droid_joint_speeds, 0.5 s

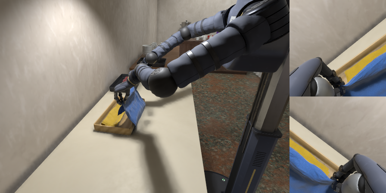R joints 69 41 -100 89 30 -46 75, 615 -188 969, 7 0 -100, 100 7 7, 0, tips 15 42 124, 24 52 126, 4 52 125, -13 47 122, -28 49 110. L joints 57 20 -83 84 19 -69 78, 603 42 969, 7 1 -100, -100 -5 -7, 0, tips 16 -37 125, 22 -50 125, 5 -50 126, -13 -47 122, -28 -49 109. Torso joints 884. Base. Camera 258 817 1409, 24 -86 -44, -96 -27 -1

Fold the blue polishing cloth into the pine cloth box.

[-0.02, -0.13, -0.03, -0.28, 0.02, 0.15, -0.03, 1.00, 0.000, 0.000, 0.000, 0.000, 0.000, 0.000, 0.000, 0.000, 0.000, 0.000, 0.000, 0.000, 0.000, 0.000, 0.000, -0.01, -0.09, 0.01, -0.27, 0.00, 0.18, -0.06, 1.00, 0.000, 0.000, 0.000, 0.000, 0.000, 0.000, 0.000, 0.000, 0.000, 0.000, 0.000, 0.000, 0.000, 0.000, 0.000, -0.001, 0.000, 0.000, 0.000]
